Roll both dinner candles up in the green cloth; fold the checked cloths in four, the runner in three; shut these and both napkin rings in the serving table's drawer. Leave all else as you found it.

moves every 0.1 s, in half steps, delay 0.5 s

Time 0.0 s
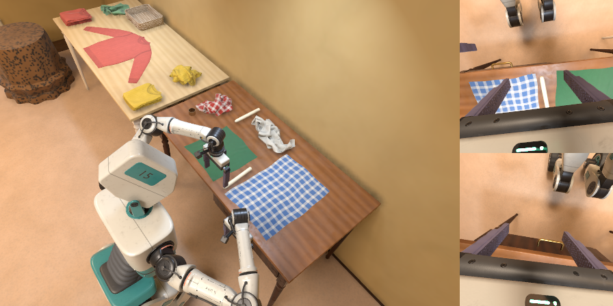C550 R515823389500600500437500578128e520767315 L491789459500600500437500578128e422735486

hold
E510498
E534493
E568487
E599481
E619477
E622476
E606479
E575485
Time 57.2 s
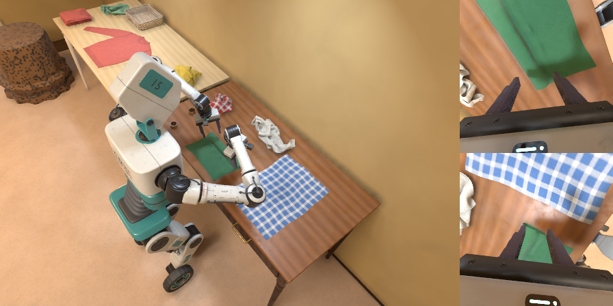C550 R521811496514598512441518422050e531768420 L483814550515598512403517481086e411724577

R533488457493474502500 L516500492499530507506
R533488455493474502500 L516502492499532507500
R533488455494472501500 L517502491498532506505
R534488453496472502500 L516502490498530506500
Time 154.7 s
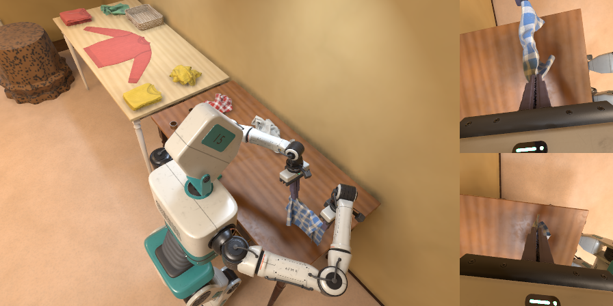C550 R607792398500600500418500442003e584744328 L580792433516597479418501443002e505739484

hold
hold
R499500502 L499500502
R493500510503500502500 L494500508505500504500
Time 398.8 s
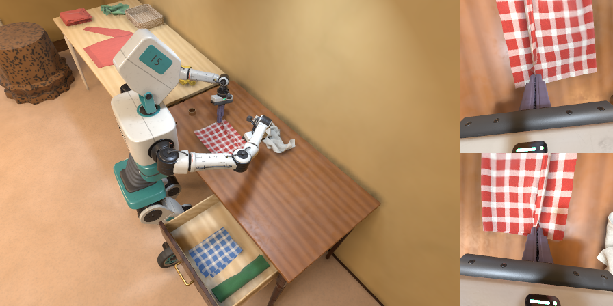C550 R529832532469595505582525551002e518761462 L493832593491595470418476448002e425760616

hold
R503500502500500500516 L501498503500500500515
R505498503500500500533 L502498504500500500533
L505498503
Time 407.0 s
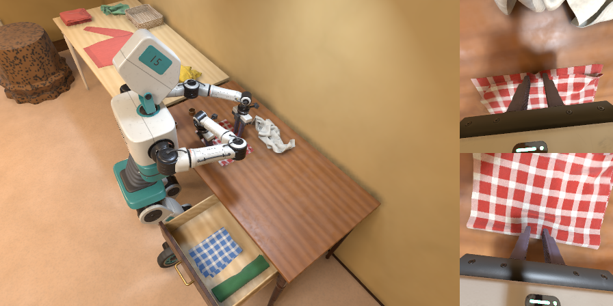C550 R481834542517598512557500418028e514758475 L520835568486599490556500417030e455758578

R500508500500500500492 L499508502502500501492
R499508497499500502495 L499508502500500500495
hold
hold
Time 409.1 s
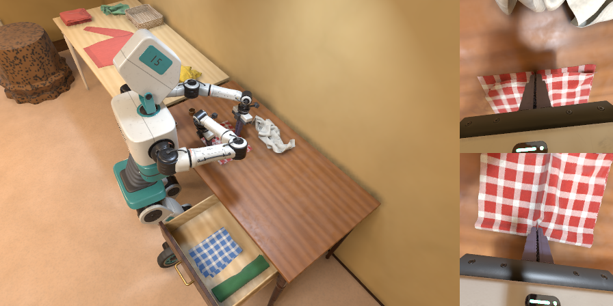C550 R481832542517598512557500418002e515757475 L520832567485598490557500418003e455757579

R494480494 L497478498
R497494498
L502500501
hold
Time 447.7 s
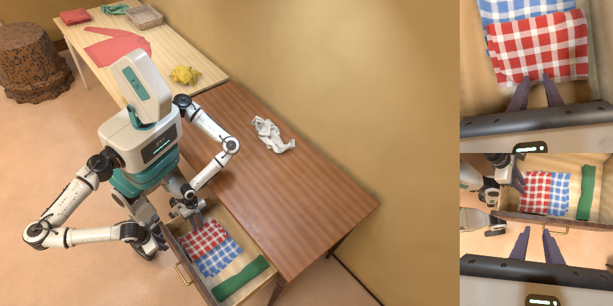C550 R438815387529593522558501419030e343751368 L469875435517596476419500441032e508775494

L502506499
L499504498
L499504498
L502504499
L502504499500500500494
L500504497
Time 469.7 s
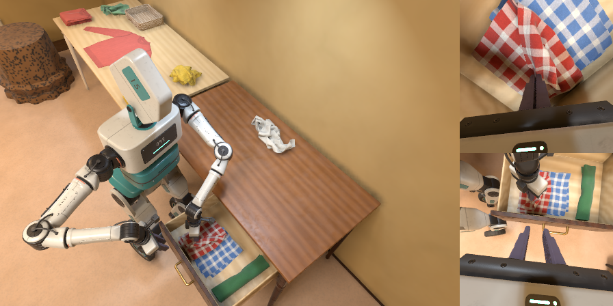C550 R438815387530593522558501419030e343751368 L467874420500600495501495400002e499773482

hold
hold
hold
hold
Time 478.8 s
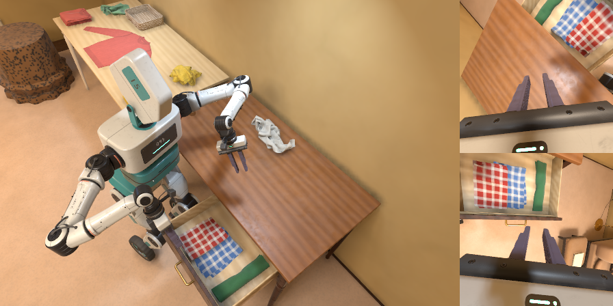C550 R457784376537590476547459422030e366746361 L524784465535590474407537502030e521730552

hold
B500500505
B500500513
B500500522
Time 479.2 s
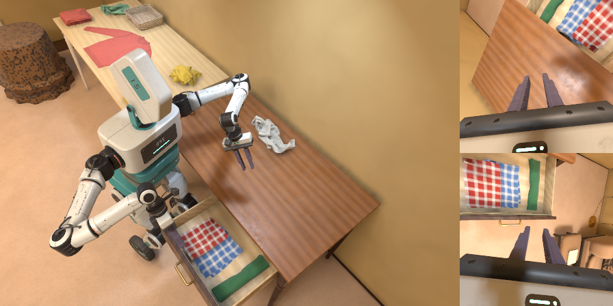C550 R459783375537588472545456423030e370745361 L529783467537588471409541506030e520732559

R501500502 B500500531
B500500539
R501500502 B500500547
L499500503 B500500555
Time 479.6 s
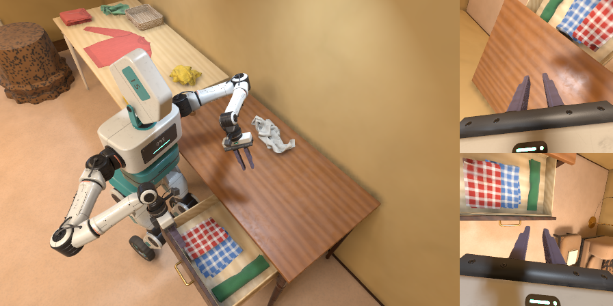C550 R460783375538588472546456423030e371745360 L529783468538588472409541506030e520732559

B500500561
R503498501 B500500567
L500500500 B500500572
B500500576
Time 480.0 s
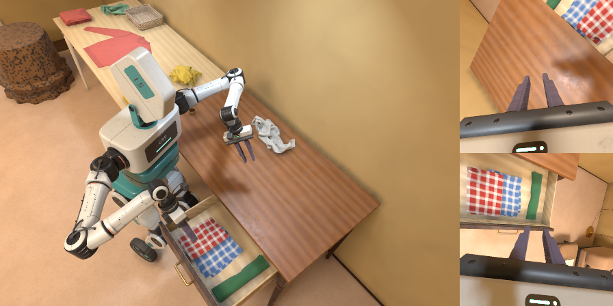C550 R472783382540588476554456428030e383745358 L531783481540588476409541496030e513732569

B500500578
B500500580
B500500581
B500500581
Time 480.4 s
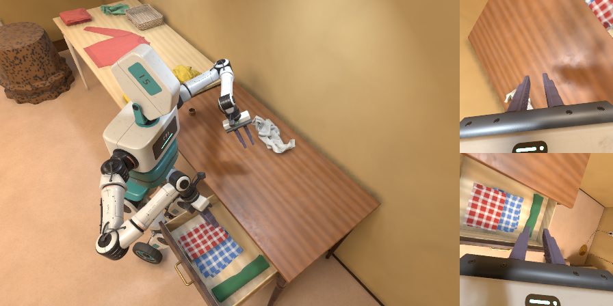C550 R493783398544588484567456440030e408745357 L531783506544588484411541479030e497732589

B500500580
B500500577
B500500574
B500500570
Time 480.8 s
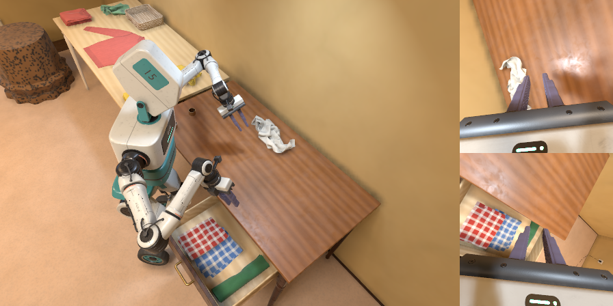C550 R513783422546588495579456457030e440745363 L524783537547588495419541458030e472732609

B500500564
B500500558
B500500551
R499500497 B500500544
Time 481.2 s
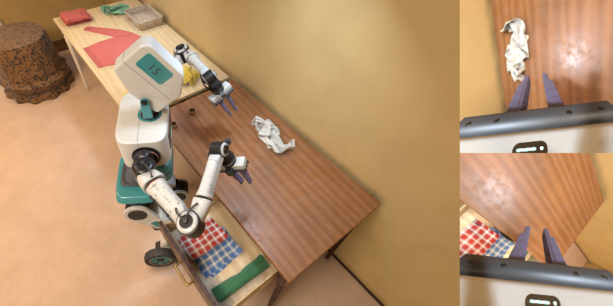C550 R527783451546588507587456477030e471745376 L510783565547588506431541440030e442732622

B500500536
L501500498 B500500528
B500500518
L503500499 B500500509
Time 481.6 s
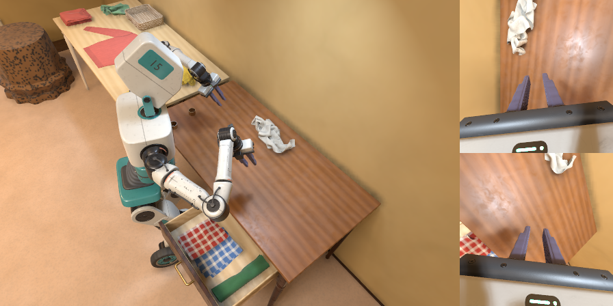C550 R533783478544588516590456496030e497745396 L493783586544588516445541427030e411732628

R501502498
hold
hold
hold
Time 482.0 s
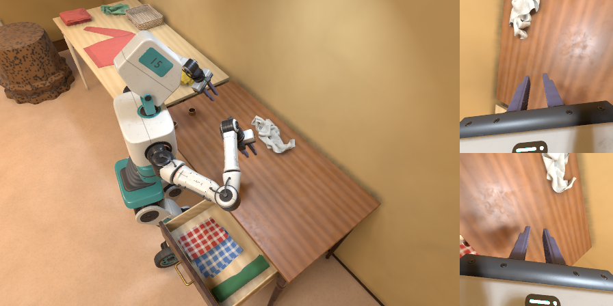C550 R534783489543588520590456504030e504745403 L485783593543588519451541423030e401732629

B500500501
B500500509
B500500522
L499500502 B500500537
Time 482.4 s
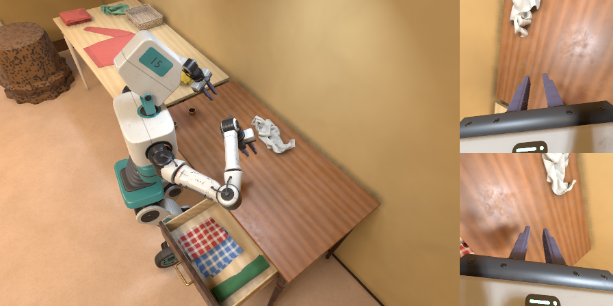C550 R534783490542588520590456504030e505745404 L485783594543588520452541422030e399732629

B500500549
R501500503 L497500501 B500500560
R501500503 L497500501 B500500567
B500500571
R499500502 B500500572
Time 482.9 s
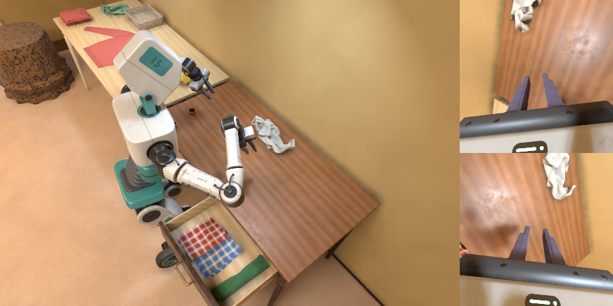C550 R534783495541588522589456508030e508745407 L480783597542588522455541420030e395732628

B500500571
B500500565
B500500556
R500500497 B500500545
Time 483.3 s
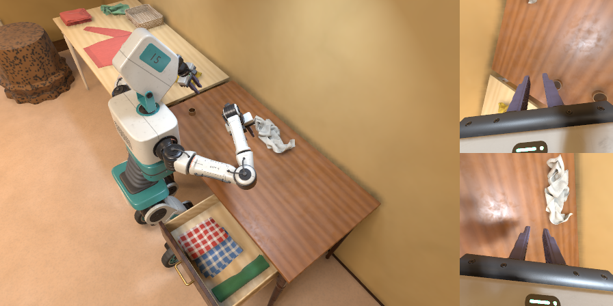C550 R531783520537588529586456525030e521745427 L459783610537588529471541413030e372732625

B500500533
L503500500 B500500519
R502500499
R503500498
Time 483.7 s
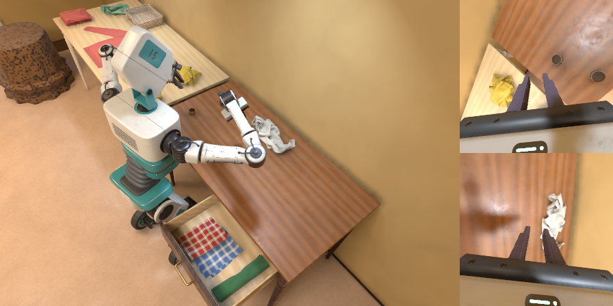C550 R523783547530588536579456542030e533745454 L434783620530588536489541409030e344732616

L502500499
hold
hold
R539502490494490495500
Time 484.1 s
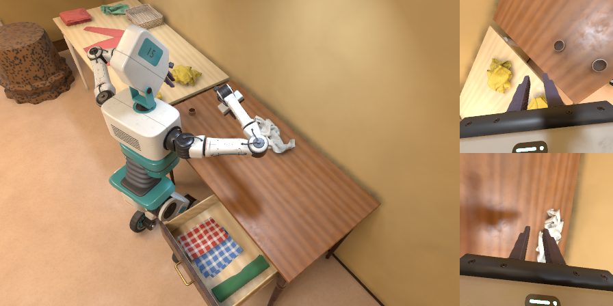C550 R518783557527588538575456549030e536745468 L423783622527588539497541409030e332732609

R581502480488480489500
R595506476486478487500
R590508479486478487500
R587510481486478487500
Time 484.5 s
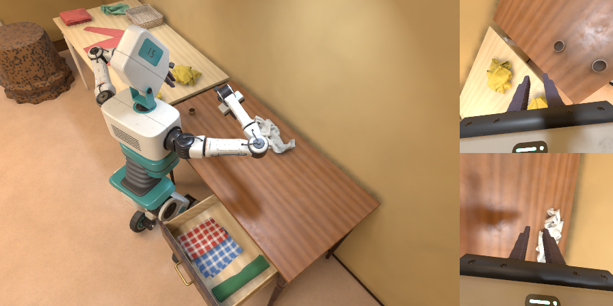C550 R518783556527588539576456548030e536745468 L424783622527588539497541409030e332732609

R584512484486478487500
R581516483486478490500
R577518485486478490500
R574518488488478489500
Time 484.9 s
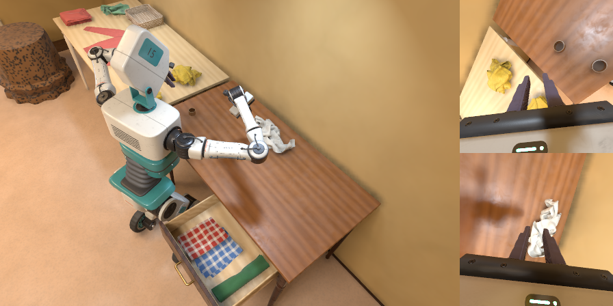C550 R537784552528590534563456564030e535746459 L424783622527588539497541409030e332732609

R571520487488478489500
R568524490486478490500
R565524492486478490500
R561524497486478490500
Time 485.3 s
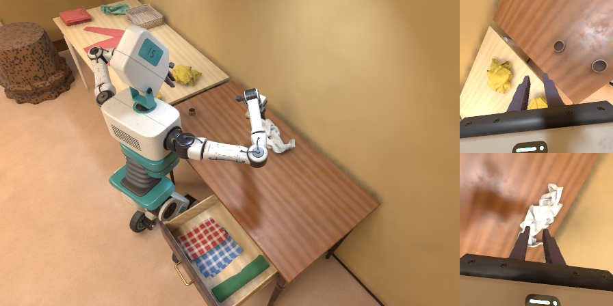C550 R552787549529591530550459576030e535747456 L424783622527588539497541409030e332732609

R558526499487478492500
R553528500487478492500
R552528501487480492500e504498524
R548528503485480493500
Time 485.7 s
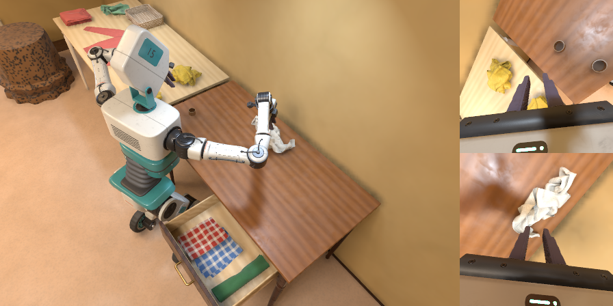C550 R568792546531592526533464587030e535748456 L424783622527588539497541409030e332732609

R545530505485480493503
R542536508487480495500
R540538509491482497504
R537544508491484497500
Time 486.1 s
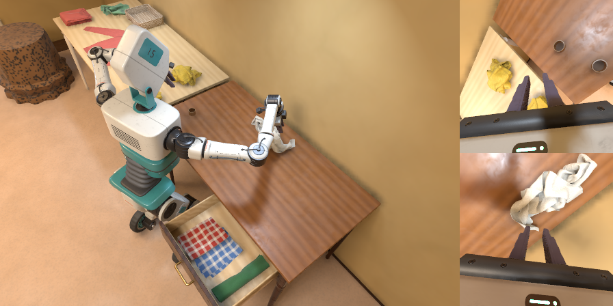C550 R580798546532592522516472595030e535749460 L424783622527588539497541409030e332732609

R533550509489484498500
R530554511489484498500
R527552511492486498500
R517532507494492499500
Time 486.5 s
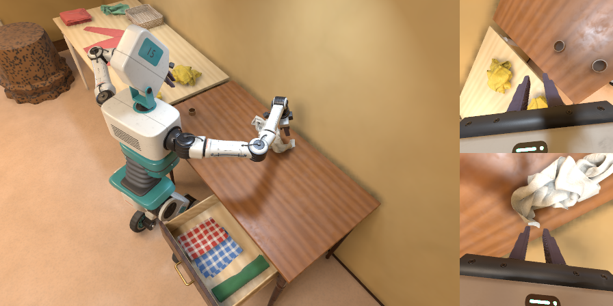C550 R590805547532593517501482598034e536750467 L424783622527588539497541409030e332732609

R505512504497496499503
hold
hold
hold
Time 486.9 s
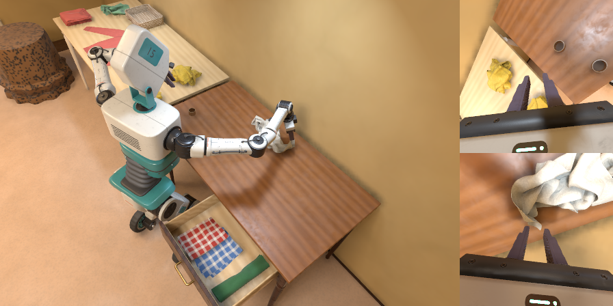C550 R598817550531594513488490599034e535754478 L424783622527588539497541409030e332732609

R500498500502502499503
hold
R500500500500500500500
hold
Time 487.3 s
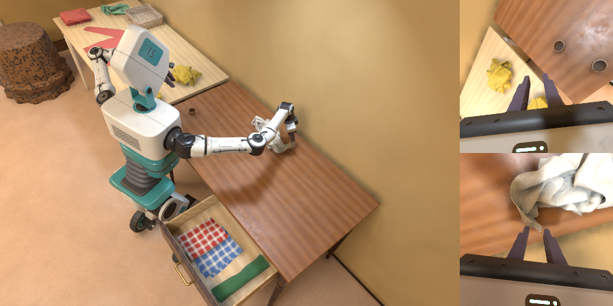C550 R598819550531594513486491599034e535754479 L424783622527588539497541409030e332732609

hold
hold
R508512504
R516526509
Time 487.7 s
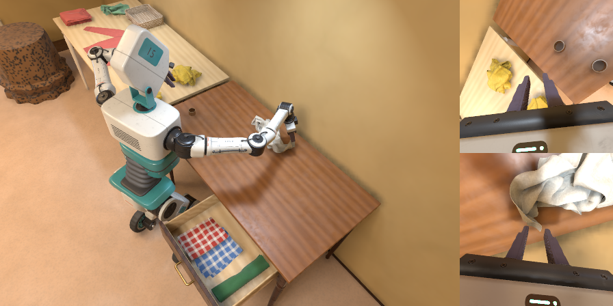C550 R598819550531594513486491599037e535754479 L424783622527588539497541409030e332732609

R518532509
R516530509
R513528505
R513528505
R512530504
